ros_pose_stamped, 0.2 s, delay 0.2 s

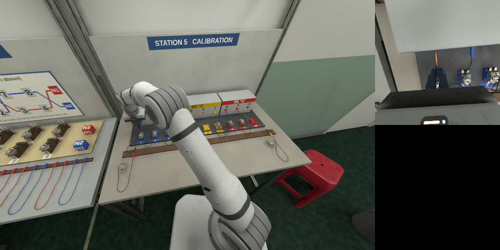R 508 503 71, 9 3 -100, 26 -96 0, 6. Base. Head 5 46. Camera 4 157 637, 69 6 -72, 9 -100 0
pose: {position: {x: 0.5081, y: 0.5028, z: 0.0707}, orientation: {x: -0.990, y: -0.132, z: -0.048, w: 0.007}}
gripper: {position: 0.0065}
base: {forward: 0.0000, left: 0.0000, turn_left: 0.000}
head: {pan: 0.089, tilt: 0.808}

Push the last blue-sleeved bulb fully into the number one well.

pose: {position: {x: 0.5117, y: 0.5034, z: 0.0710}, orientation: {x: -0.991, y: -0.133, z: -0.026, w: 0.003}}
gripper: {position: 0.0000}
base: {forward: 0.0000, left: 0.0000, turn_left: 0.001}
